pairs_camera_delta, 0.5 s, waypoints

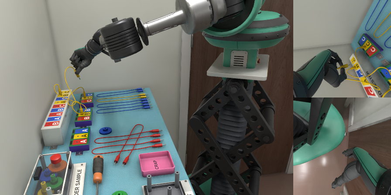R 481 298 1392, 66 75 8, -62 48 63, 96, tips 15 -12 123, 21 106 124, 4 106 125, -13 107 122, -28 104 102. L -316 -103 1068, -63 78 5, 32 31 -90, 1, tips 18 -35 106, 19 -57 107, 7 -45 62, -10 -43 56, -22 -42 51. Base. Camera 1319, -3 -91 -42

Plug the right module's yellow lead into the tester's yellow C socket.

R: position x=+0 y=+0 z=+0 thumb thumb_x=+0 thumb_y=+0 thumb_z=+0 index index_x=+0 index_y=+0 index_z=+0 middle middle_x=+0 middle_y=+0 middle_z=+0 ring ring_x=+0 ring_y=+0 ring_z=+0 | L: position x=-85 y=+28 z=+39 rotation rx=-0.8 ry=-16.2 rz=+14.4 grip=-1 thumb thumb_x=+0 thumb_y=-7 thumb_z=-3 index index_x=+1 index_y=+6 index_z=-3 middle middle_x=+0 middle_y=+0 middle_z=+0 ring ring_x=+0 ring_y=+0 ring_z=+0 little little_x=+0 little_y=+0 little_z=+0 | base forward=+0 left=+0 turn_left=+0.0
